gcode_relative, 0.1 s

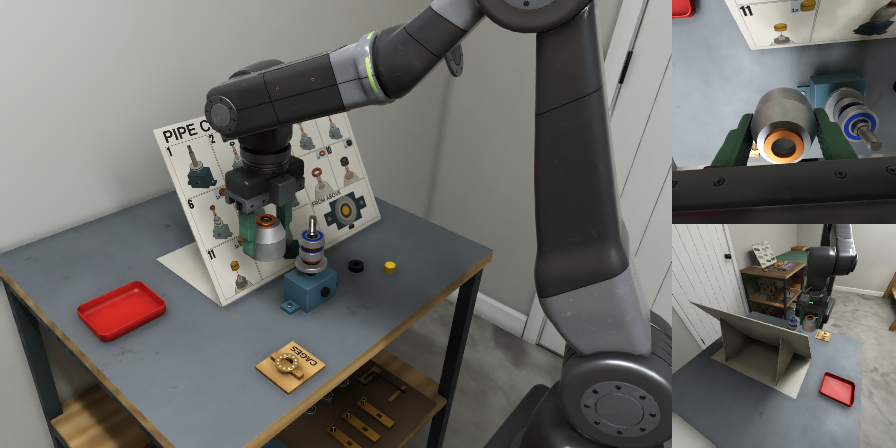R 547 85 143, 0 0 -100, 1 -100 0, 57. Base. Camera 12 556 598, 56 -65 -51, -74 -67 5

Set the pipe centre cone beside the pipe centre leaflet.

G91 G1 X1.4 Y5.9 Z-11.5 A0.0 B0.0 C0.0 S46.6
